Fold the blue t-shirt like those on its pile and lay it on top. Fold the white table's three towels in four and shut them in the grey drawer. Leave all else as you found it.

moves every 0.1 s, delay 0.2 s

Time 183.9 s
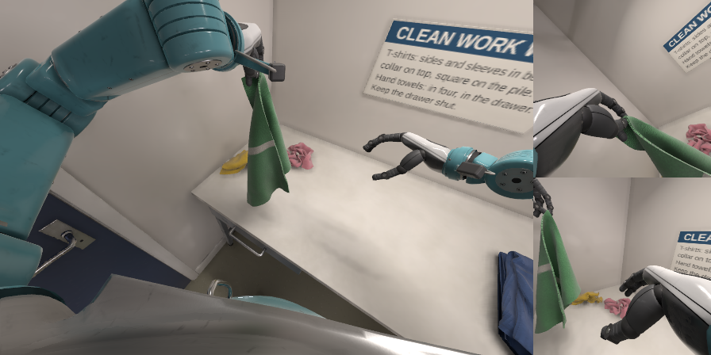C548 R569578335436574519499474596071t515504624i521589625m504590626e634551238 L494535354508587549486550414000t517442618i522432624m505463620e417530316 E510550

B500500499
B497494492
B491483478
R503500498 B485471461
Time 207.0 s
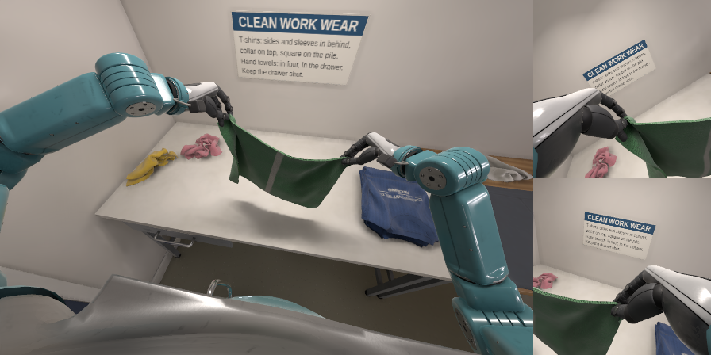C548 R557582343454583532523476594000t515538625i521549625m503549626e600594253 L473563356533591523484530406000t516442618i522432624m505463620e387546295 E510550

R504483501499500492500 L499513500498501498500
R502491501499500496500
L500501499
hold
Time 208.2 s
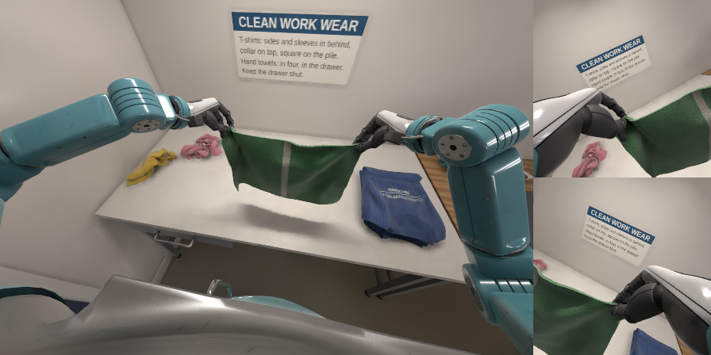C548 R561572344471591530517474595000t515538625i521550625m503549627e603585264 L472571356538591518483526405000t516442618i522432624m505463620e385549292 E510550

hold
hold
hold
hold
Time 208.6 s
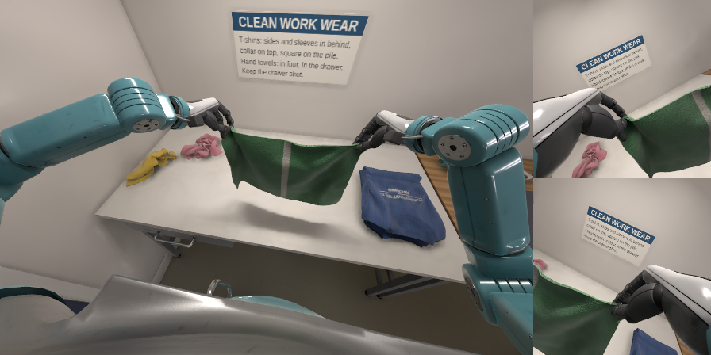C548 R561572344471591530517474595000t515538625i521550625m503549627e603585264 L472571356538591518483526405000t516442618i522432624m505463620e385549292 E510550

hold
hold
hold
hold
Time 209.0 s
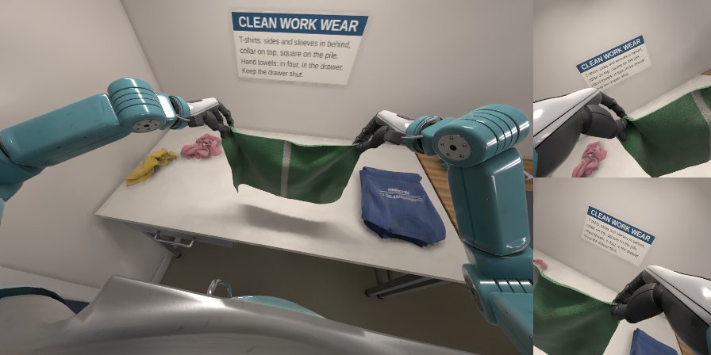C548 R561572344471591530517474595000t515538625i521550625m503549627e603585264 L472571356538591518483526405000t516442618i522432624m505463620e385549292 E510550

hold
hold
hold
hold
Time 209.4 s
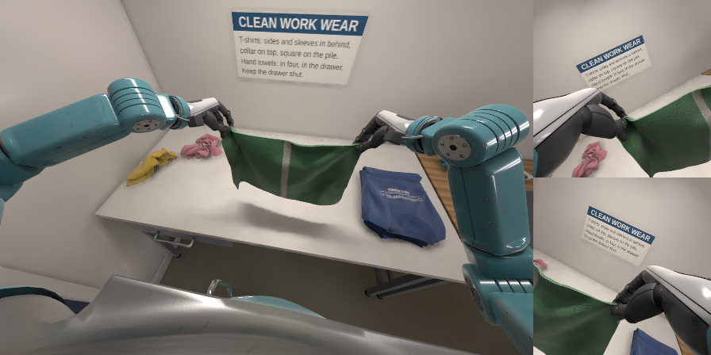C548 R561572344471591530517474595000t515538625i521550625m503549627e603585264 L472571356538591518483526405000t516442618i522432624m505463620e385549292 E510550

hold
hold
hold
hold
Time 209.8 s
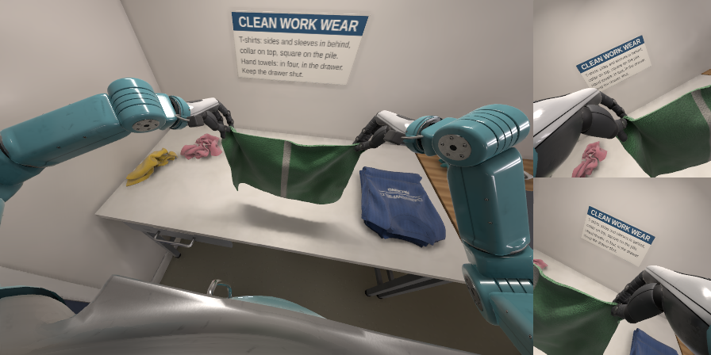C548 R561572344471591530517474595000t515538625i521550625m503549627e603585264 L472571356538591518483526405000t516442618i522432624m505463620e385549292 E510550

hold
hold
hold
hold
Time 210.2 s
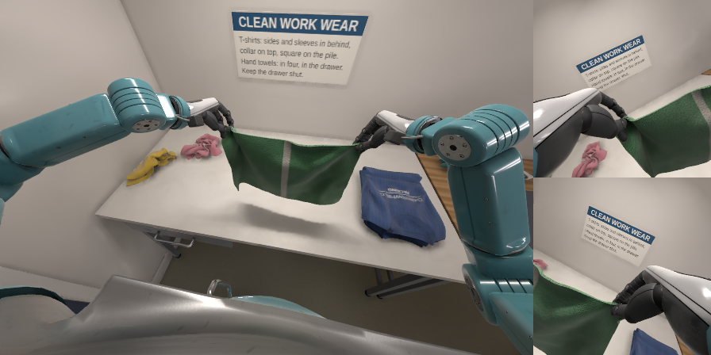C548 R561572344471591530517474595000t515538625i521550625m503549627e603585264 L472571356538591518483526405000t516442618i522432624m505463620e385549292 E510550

hold
hold
hold
hold
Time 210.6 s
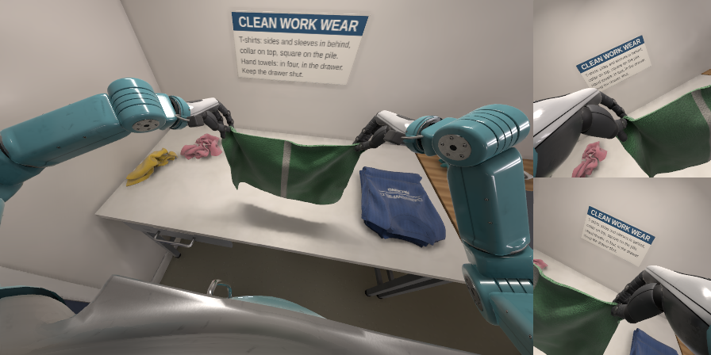C548 R561572344471591530517474595000t515538625i521550625m503549627e603585264 L472571356538591518483526405000t516442618i522432624m505463620e385549292 E510550

hold
hold
hold
hold
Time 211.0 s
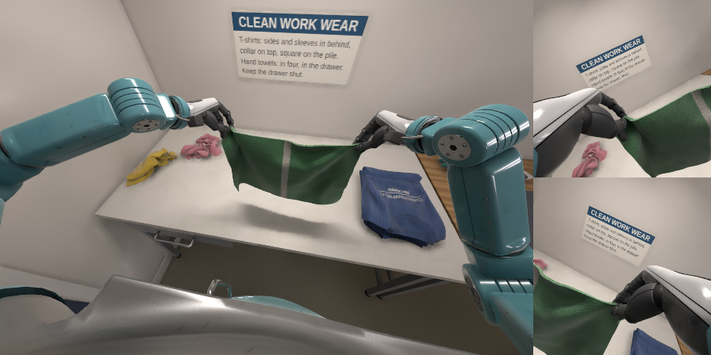C548 R561572344471591530517474595000t515538625i521550625m503549627e603585264 L472571356538591518483526405000t516442618i522432624m505463620e385549292 E510550

hold
hold
hold
hold
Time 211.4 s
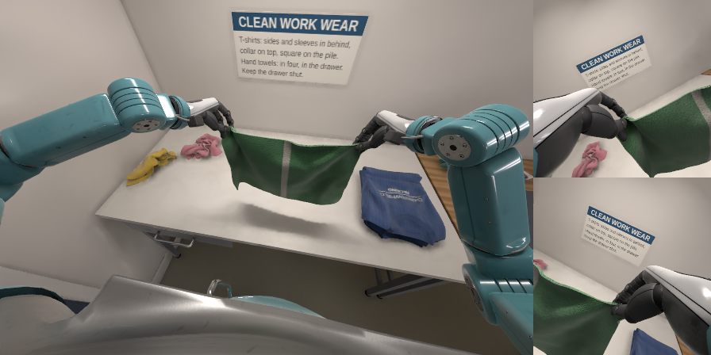C548 R561572344471591530517474595000t515538625i521550625m503549627e603585264 L472571356538591518483526405000t516442618i522432624m505463620e385549292 E510550

hold
hold
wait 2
R503499495500500499500 L503499495500500501500
R506497489 L506497490e502496503
